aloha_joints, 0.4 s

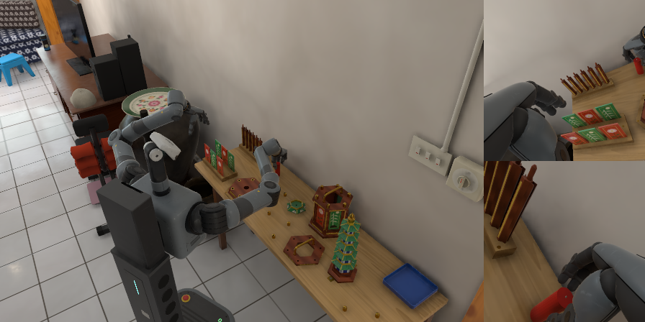R joints 73 30 -67 60 51 -55 45, 787 -75 81, 5 1 -100, 99 12 5, 42, tips 17 18 123, 26 76 125, 6 76 125, -13 40 67. L joints 63 77 -22 125 80 -100 57, 520 220 359, 0 0 -100, -100 0 0, 96, tips 17 13 122, 29 -106 123, 6 -107 125, -18 -107 121. Torso joints 533. Base. Camera -668 -927 1345, 64 48 -59, 57 -82 -4
[1.093, 1.346, -0.384, 2.178, 1.394, -1.741, 0.987, 1.00, 0.017, 0.013, 0.122, 0.029, -0.106, 0.123, 0.006, -0.107, 0.125, -0.018, -0.107, 0.121, 1.276, 0.524, -1.166, 1.052, 0.899, -0.965, 0.794, 0.44, 0.017, 0.018, 0.123, 0.026, 0.076, 0.125, 0.006, 0.076, 0.125, -0.013, 0.040, 0.067, 0.533, 0.000, 0.000, 0.000]

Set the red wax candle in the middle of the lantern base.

[1.093, 1.346, -0.384, 2.178, 1.394, -1.741, 0.987, 1.00, 0.017, 0.013, 0.122, 0.029, -0.106, 0.123, 0.006, -0.107, 0.125, -0.018, -0.107, 0.121, 1.270, 0.520, -1.169, 1.047, 0.892, -0.958, 0.795, 0.40, 0.017, 0.021, 0.123, 0.026, 0.073, 0.125, 0.006, 0.072, 0.124, -0.013, 0.040, 0.067, 0.533, 0.000, 0.000, 0.000]
